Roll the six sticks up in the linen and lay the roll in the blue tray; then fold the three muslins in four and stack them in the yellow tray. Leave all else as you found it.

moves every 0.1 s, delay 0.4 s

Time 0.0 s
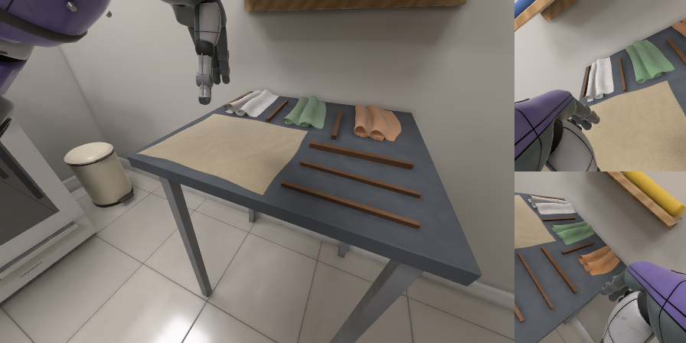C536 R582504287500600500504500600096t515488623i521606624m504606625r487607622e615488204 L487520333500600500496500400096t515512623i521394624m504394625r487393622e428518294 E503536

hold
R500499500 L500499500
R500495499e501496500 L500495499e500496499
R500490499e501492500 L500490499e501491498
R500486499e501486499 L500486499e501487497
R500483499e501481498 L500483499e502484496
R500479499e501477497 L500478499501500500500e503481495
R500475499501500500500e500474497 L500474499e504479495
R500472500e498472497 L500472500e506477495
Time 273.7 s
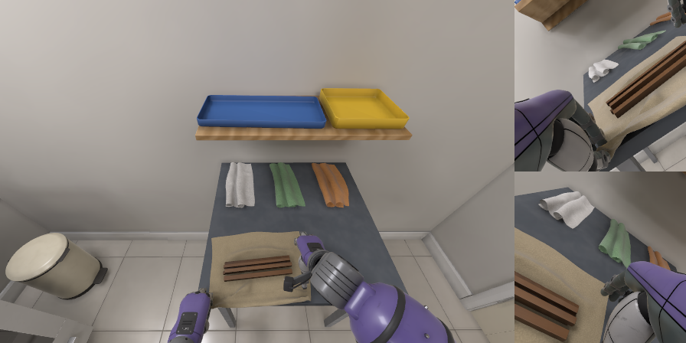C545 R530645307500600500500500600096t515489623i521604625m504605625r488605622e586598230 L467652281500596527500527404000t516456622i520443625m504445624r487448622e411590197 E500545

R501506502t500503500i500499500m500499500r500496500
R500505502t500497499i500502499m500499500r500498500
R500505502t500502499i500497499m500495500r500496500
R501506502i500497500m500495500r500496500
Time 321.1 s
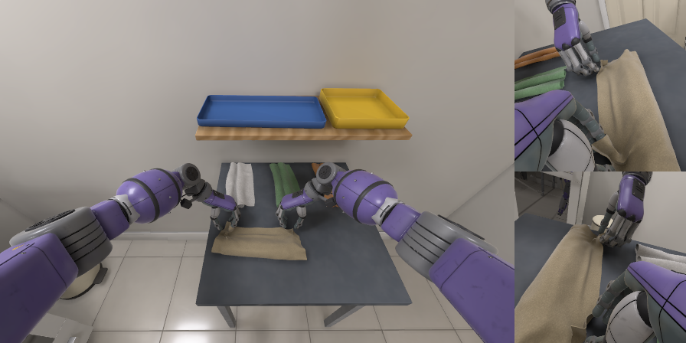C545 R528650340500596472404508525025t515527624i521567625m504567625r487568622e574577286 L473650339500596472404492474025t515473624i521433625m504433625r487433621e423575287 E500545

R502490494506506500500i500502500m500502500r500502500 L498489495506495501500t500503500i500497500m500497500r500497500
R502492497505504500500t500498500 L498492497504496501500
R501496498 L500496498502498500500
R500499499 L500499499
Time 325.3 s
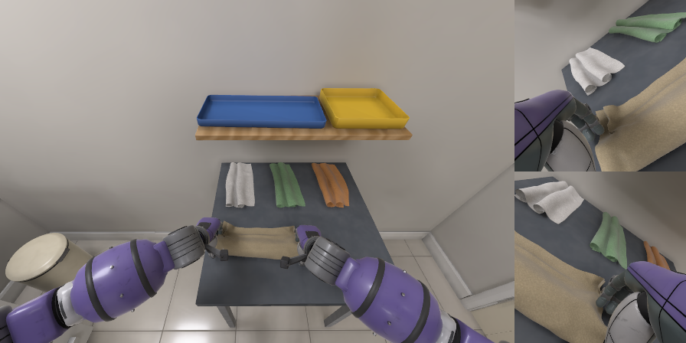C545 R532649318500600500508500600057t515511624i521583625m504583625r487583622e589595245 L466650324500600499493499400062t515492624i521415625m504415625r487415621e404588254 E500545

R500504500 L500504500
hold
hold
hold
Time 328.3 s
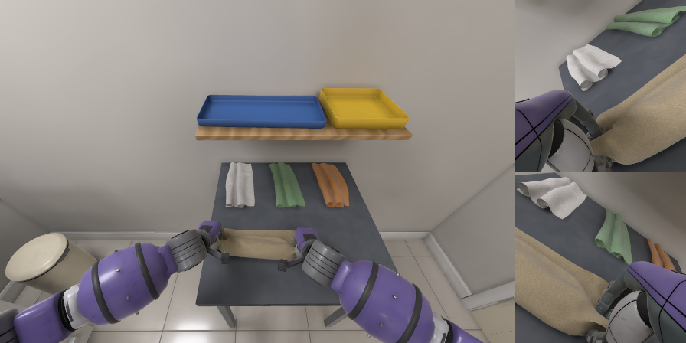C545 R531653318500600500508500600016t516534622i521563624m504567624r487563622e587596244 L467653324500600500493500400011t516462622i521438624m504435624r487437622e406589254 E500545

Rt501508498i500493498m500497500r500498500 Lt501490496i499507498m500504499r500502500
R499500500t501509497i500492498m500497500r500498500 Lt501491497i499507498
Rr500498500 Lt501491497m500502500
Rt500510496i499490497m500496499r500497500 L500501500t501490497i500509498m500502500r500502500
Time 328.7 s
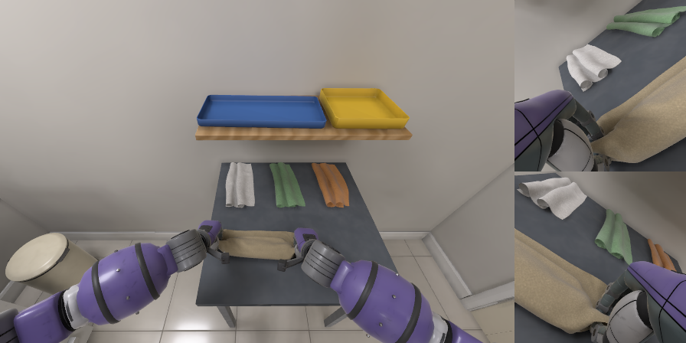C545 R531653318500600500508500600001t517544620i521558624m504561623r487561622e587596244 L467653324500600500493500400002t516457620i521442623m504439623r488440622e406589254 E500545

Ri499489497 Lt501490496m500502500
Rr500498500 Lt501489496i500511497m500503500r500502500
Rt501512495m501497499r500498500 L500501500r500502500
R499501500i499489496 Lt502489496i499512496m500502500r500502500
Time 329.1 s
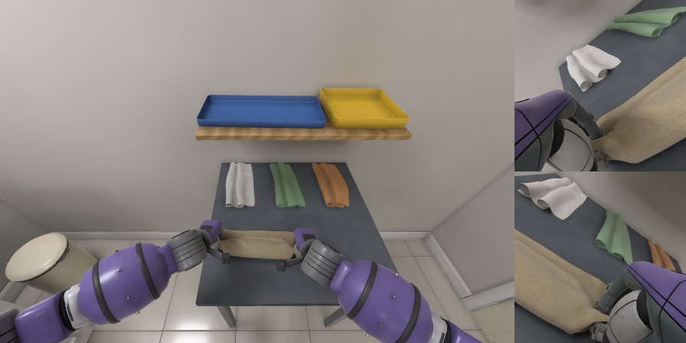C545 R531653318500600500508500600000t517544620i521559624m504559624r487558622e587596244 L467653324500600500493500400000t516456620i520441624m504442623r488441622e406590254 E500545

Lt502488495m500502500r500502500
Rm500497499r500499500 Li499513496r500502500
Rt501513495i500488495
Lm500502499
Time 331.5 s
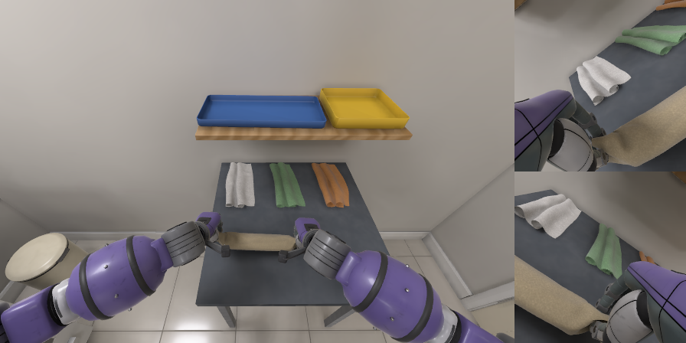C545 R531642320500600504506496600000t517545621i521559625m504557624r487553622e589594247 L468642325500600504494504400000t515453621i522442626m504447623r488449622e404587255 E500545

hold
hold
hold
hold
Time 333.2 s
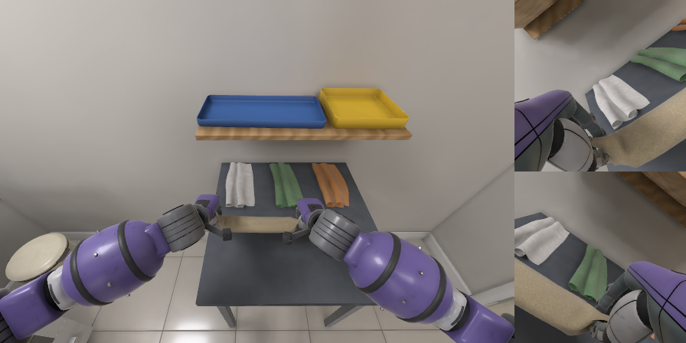C545 R531627329500599512504488599000t517545621i521559625m504557624r487553622e591591252 L468627332500599512497512401000t515453621i522442626m504447623r488449622e404585259 E500545

R501469509503500500500 L502469509503499499500
R501467508503500500500 L501468508503499500500
R502467507503499500500e503490513 L501467507503500500500e501490514
R502468507503499500500e504489513 L502468507503500500500e501490515
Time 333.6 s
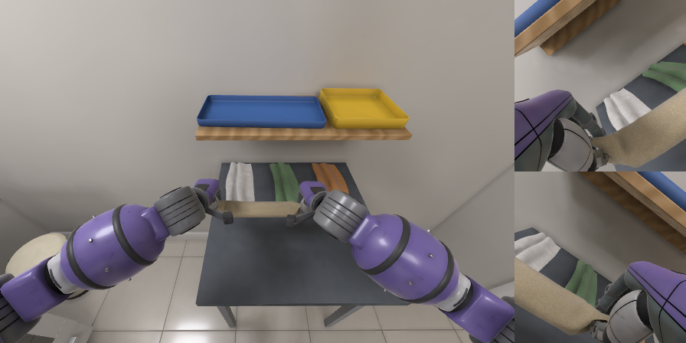C545 R532616335500598518501482598000t517545621i521559625m504557624r487553622e591588257 L469616337500598517498517402000t515453621i522442626m504447623r488449622e405583263 E500545

R502467507503499500500 L502467507503499500500e503490515
R502467507503500500500 L502467507503499500500
R502467507503500500500 L502466507
R501467506 L501467507502500500500
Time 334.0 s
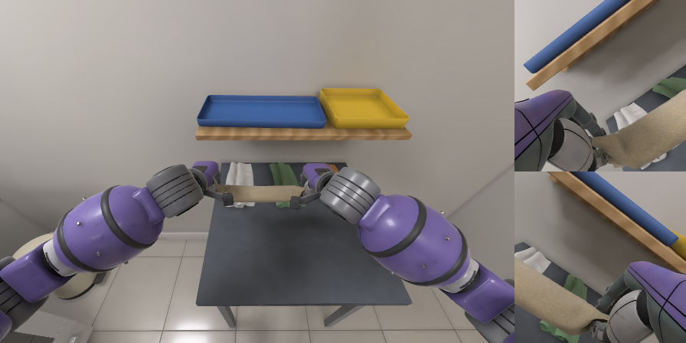C545 R533604338500598521501479598000t517545621i521559625m504557624r487553622e592585262 L470604340500598521499521402000t515453621i522442626m504447623r488449622e406580268 E500545

R501467506501499500500 L501467506
R501465506 L501466506501499500500
R500465506501499500500 L501465506
R500466506 L501466506
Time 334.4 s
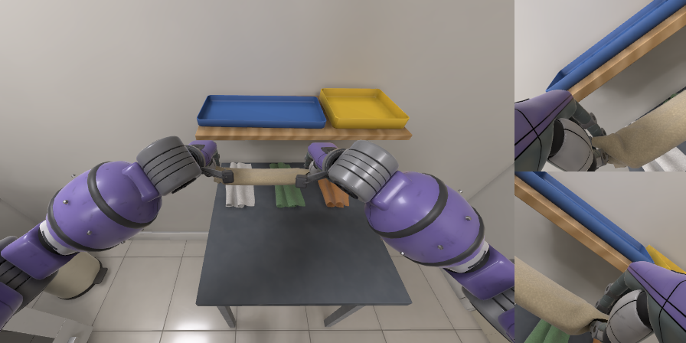C545 R533590341500597526500474597000t517545621i521559625m504557624r487553622e592581268 L470590343500597525500525403000t515453621i522442626m504447623r488449622e407576275 E500545

R501467506 L500466506501499500500e505482517
R501465506e496481519 L500465506
R501469508500499500500e496481517 L500469508
R500471511e495482516 L501472511
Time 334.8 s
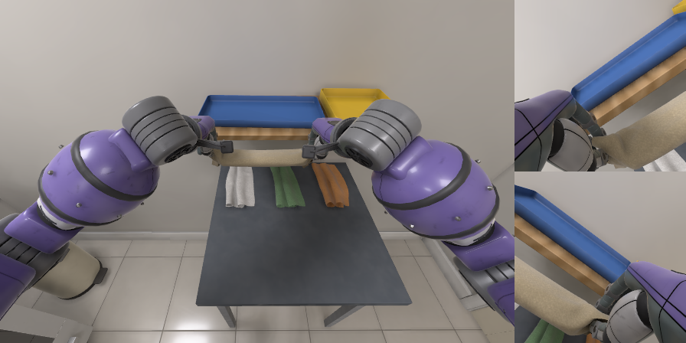C545 R534574344500596527499473596000t517545621i521559625m504557624r487553622e590576276 L471574346500596526501526404000t515453621i522442626m504447623r488449622e410572282 E500545

R500476515 L501477514
R500478517 L500478517500499500500
R500480518500499500500 L499480518499499500500
R500481518499499500500 L500481518
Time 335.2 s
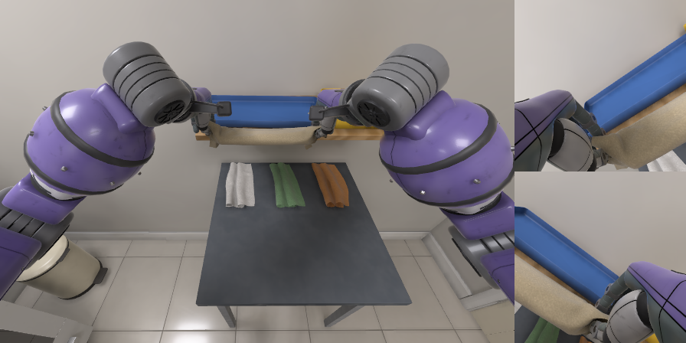C545 R534561347500596527498473596000t517545621i521559625m504557624r487553622e588569283 L471561349499596527502527404000t515453621i522442626m504447623r488449622e413564288 E500545

R500484519 L500484519499500500500
R500489520499500500500 L500488520498500500500
R500495520498500500500 L500494521498499500500
R500498521497500500500 L500499521498499500500
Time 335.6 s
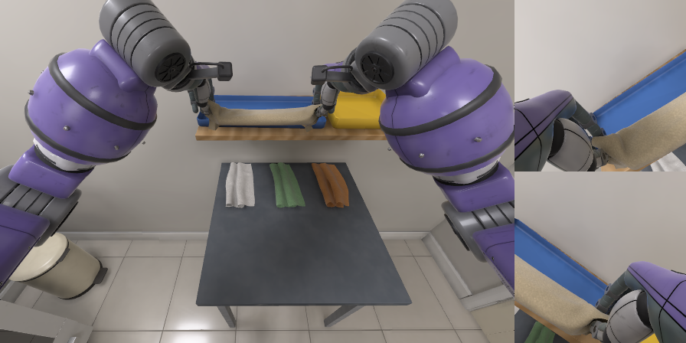C545 R534552354499596527497473596000t517545621i521559625m504557624r487553622e585562289 L471552356499597526503526403000t515453621i522442626m504447623r488449622e417558294 E500545

R500500522497500500500 L500501522497500500500
R500500522497500500500 L500501522497500499500
R500501522497500500500 L500500522497500500500
R500501522497500500500 L500501521497500500500
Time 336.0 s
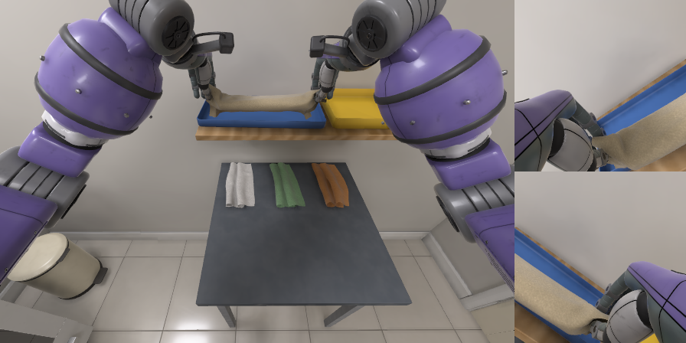C545 R534548362499597523497477597000t517545621i521559625m504557624r487553622e581557294 L471548364499597523503523403000t515453621i522442626m504447623r488449622e421553298 E500545

R500503519497500500500 L500503519497500500500
R500505515497500500500 L499506516497500500500
R500509512497500500500 L499508512497500500500
R500511509497500500500 L500511509497500500500
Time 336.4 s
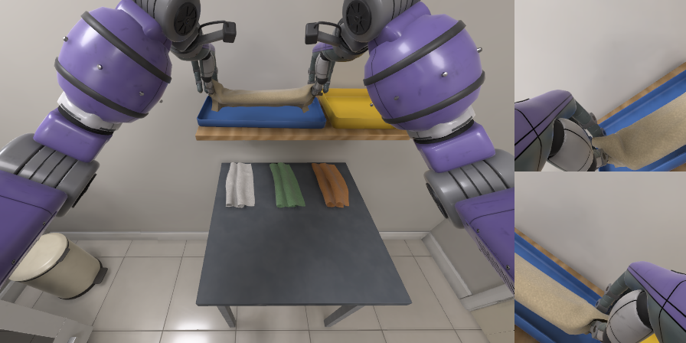C545 R534548371499598518497482598000t517545621i521559625m504557624r487553622e577554297 L471549374499598518503518402000t515453621i522442626m504447623r488449622e425549300 E500545

R500512507498500500500 L500512507498500499500
R500512507498500500500 L500512507498500499500
R500510506498500500500 L500510506498500500500
R500507505498500500500 L500507505498500500500
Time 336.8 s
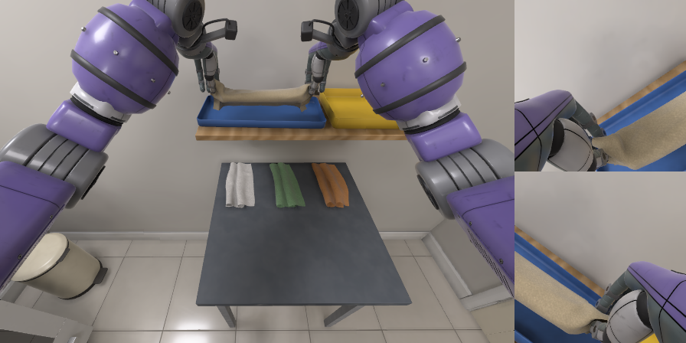C545 R534551377499599513497487599000t517545621i521559625m504557624r487553622e573551300 L471551380499599513503513401000t515453621i522442626m504447623r488449622e429547302 E500545

L500503502
R500501501
hold
hold
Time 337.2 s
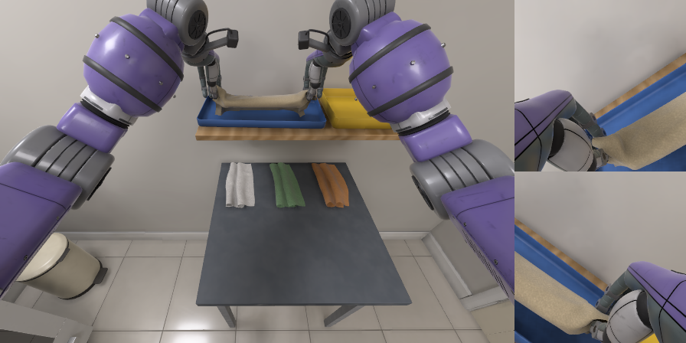C545 R534556380499600509497491600000t517545621i521559625m504557624r487553622e572552300 L471556382499600509503509400000t515453621i522442626m504447623r488449622e431548302 E500545

hold
hold
L500500500
hold
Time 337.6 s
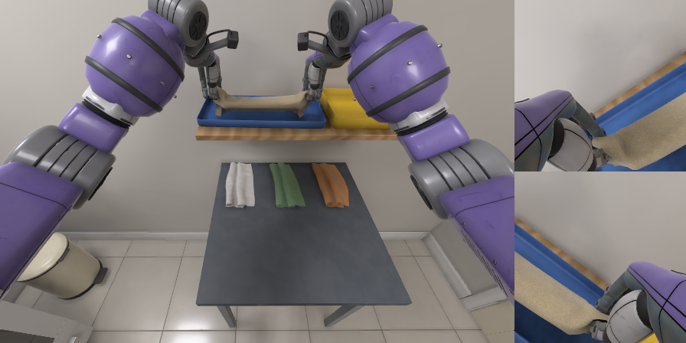C545 R534557380499600509497491600000t517545621i521559625m504557624r487553622e571552300 L471557382500600509503509400000t515453621i522442626m504447623r488449622e431548303 E500545

hold
R500501500 L500501500
R500503500 L500503500
R499506500 L499506500
R499507500 L499508501
R499508500 L499508501
R500509500 L499509500
R500508501499500500500 L499508501
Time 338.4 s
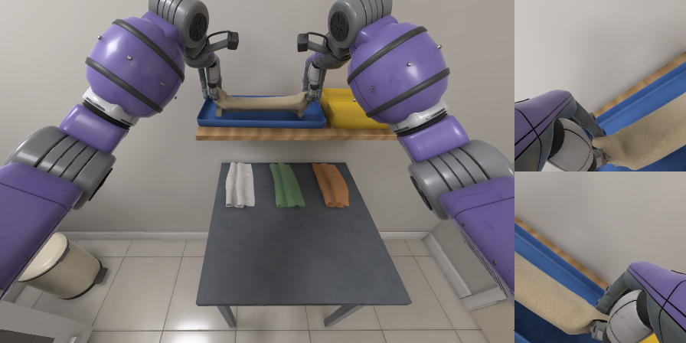C545 R534557380499600509497491600000t517545621i521559625m504557624r487553622e571552300 L471557382500600509503509400000t515453621i522442626m504447623r488449622e431548302 E500545

R499507503 L499507503499500500500
R499505505498500500500m500497499 L500505505498500500500
R500505507497500499500 L500505506497500500500
R500504508497500500500 L500504507497500500500
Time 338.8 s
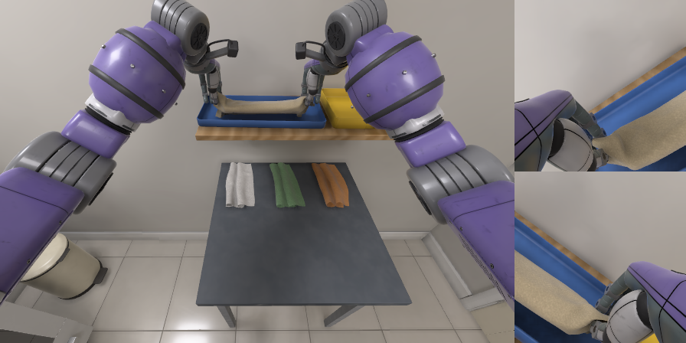C545 R534560380499600509497491600000t517545621i521559625m504557624r487553622e571554299 L471561383500600509503509400000t515453621i522442626m504447623r488449622e431550302 E500545

R500504507497500500500t501513495 L500504508497500500500
R500504507498500500500 L500504508497500500500
R500503508498500500500i499486495 L500504507497500500500
R500504508497500500500m500496498 L500503507498500500500
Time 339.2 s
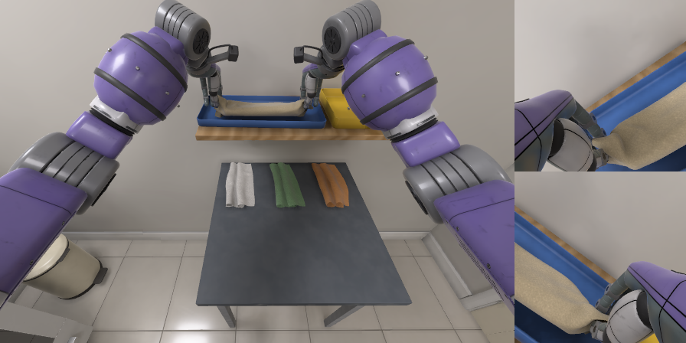C545 R533563382500600506497494600000t517545621i521559625m504556624r487553622e570553300 L471563384500600506503506400000t515453621i522442626m504447623r488449622e432550302 E500545

R500503507 L500503507498500500500
R500503506498500499500t501513494r500499500 L500503506498500500500
R500502505498500499500 L500502506498500500500
R500503505498500500500i499485495 L500502506498500500500
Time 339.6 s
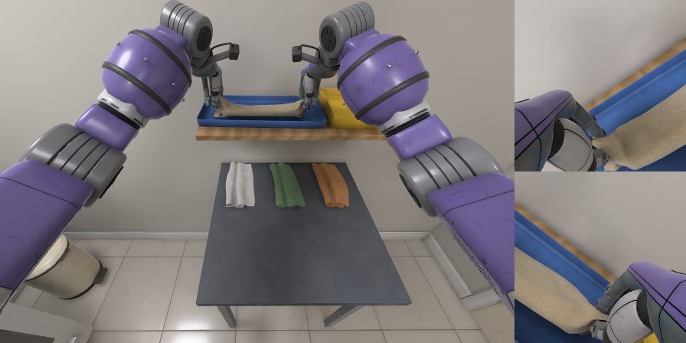C545 R533565385500600502497498600000t517545621i521559625m504556624r487553622e567551302 L471565387500600501503501400000t515453621i522442626m504447623r488449622e435547304 E500545

R500503506498500500500 L500503506497500500500
R500502506498500500500t501514494 L500503506
R500502506497500500500 L500502506498500500500
R500503505m500496499 L500503505498500500500
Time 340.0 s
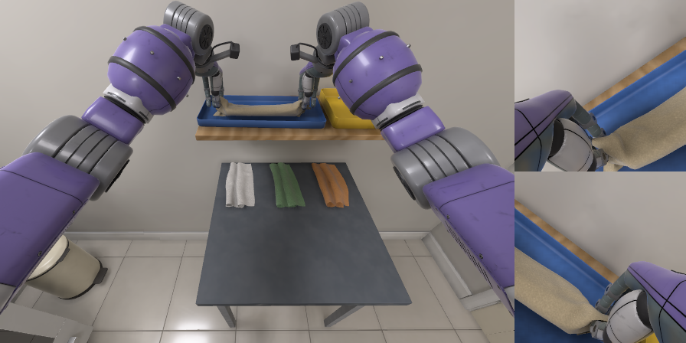C545 R533566388500600498497502600000t517545622i521559625m504556624r487553622e564549303 L470566390500600498504498400000t515453621i522442626m504447623r488449622e438545305 E500545

R500503505498500500500 L500503504498500500500
R500504504 L500503504
R499503503499500500500t501515493i499485494r500499500 L501503503499500500500
R500503503498500500500 L500503503498500500500
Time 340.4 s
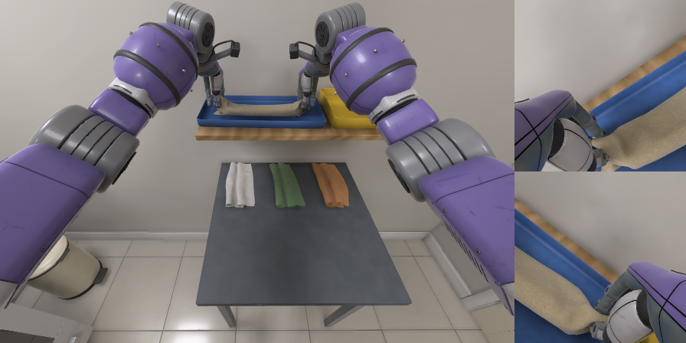C545 R533567390500600494497506600000t517544622i521559626m504556624r487553622e561546304 L470568392500600494503494400000t515453621i522442626m504447623r488449622e442542306 E500545

R500503503 L500503503498500500500
R499503502499500500500 L501503502
R499503501 L501503501499500500500
L500502501
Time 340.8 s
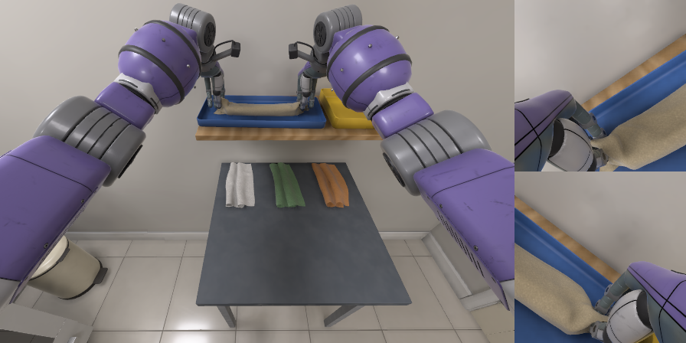C545 R533569392500600492497508600000t517544622i521559626m504555624r487552622e559544305 L471569394500600492503492400000t515453621i522442626m504447623r488449622e445539306 E500545

R500500501
R500500501499500500500
hold
R500500500
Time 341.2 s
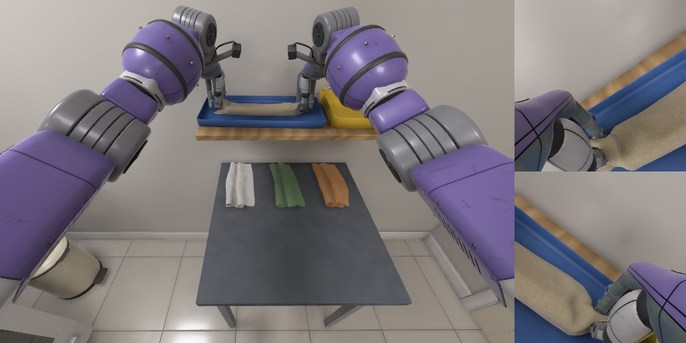C545 R533570392500600490496510599000t517544622i521559626m504555624r487552622e557542306 L471570395500600490503490401000t515453621i522442626m504447623r488449622e447538307 E500545

hold
hold
hold
hold
